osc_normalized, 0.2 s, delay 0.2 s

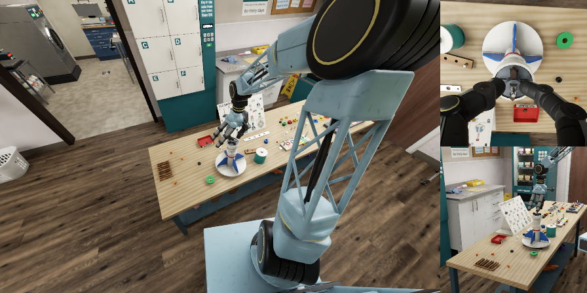R 606 20 301, 0 1 -100, -29 96 1, 18, tips 0 -24 176, 30 122 159, 0 18 177, -30 123 158. Base. Camera 19 192 876, 67 -10 -74, -14 -99 0

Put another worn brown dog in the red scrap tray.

[-0.005, 0.008, -0.092, 0.000, 0.000, 0.021, 0.95, 0.000, -0.004, 0.004, 0.000, 0.000, 0.000, 0.000, 0.016, 0.007, 0.000, 0.006, -0.009, 0.000, 0.000, 0.000]
